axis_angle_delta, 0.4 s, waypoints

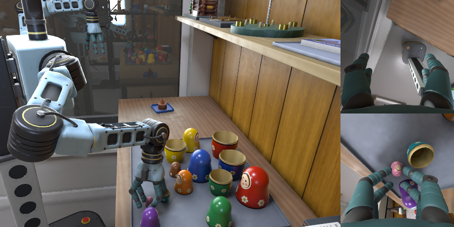R 188 -497 29, -20 -14 -97, 59 -81 0, 19, tips 19 -17 131, 19 18 131, -19 17 131, -19 -17 131. L 363 326 336, 0 0 -100, 0 -100 0, 112, tips 19 66 131, 19 -66 131, -19 -66 131, -19 66 131. Base. Camera -102 -1002 588, 53 74 -41, 82 -58 2

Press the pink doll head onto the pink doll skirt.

right position: 0.0 0.1 1.3; gripper: 0.2; thumb: 0.0 0.5 -0.2; index: 0.0 -0.7 -0.3; middle: 0.0 -0.6 -0.2; ring: 0.0 0.6 -0.2
left position: 0.0 0.0 0.0
base: 0.0 0.0 0.0
